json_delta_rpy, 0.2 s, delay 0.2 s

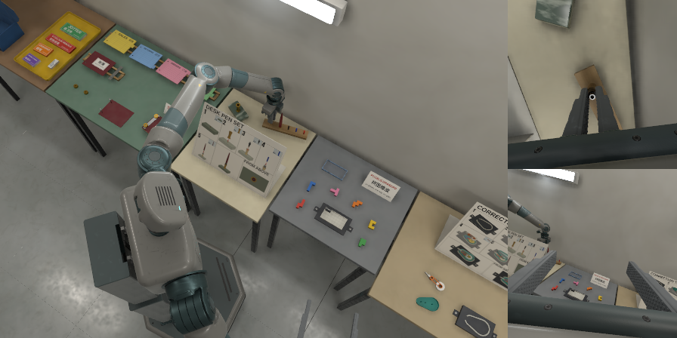R 457 -368 495, 58 81 -7, 81 -57 11, 128. L 632 554 60, 0 0 -100, 80 60 0, 13. Base. Camera 175 -392 1738, 16 39 -91, 95 -32 2

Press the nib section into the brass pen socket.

{"left": {"position": {"x": -8.2, "y": 2.9, "z": 27.2}, "grip": 0.00}}
